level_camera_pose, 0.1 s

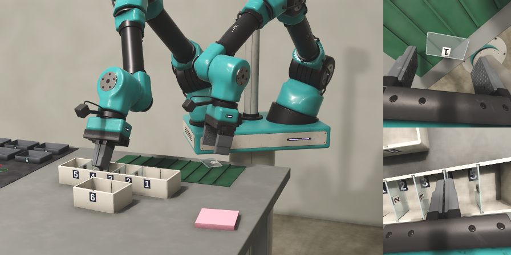R -212 396 1281, -19 86 -47, -93 0 38, 1. L 60 394 1427, -20 98 -7, -30 0 95, 84. Camera 445, 0 24 97, 100 0 0
R447599570481586453407500538001 L515599607480598493470500595084

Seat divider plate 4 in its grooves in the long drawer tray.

R447600570481587454408500538000
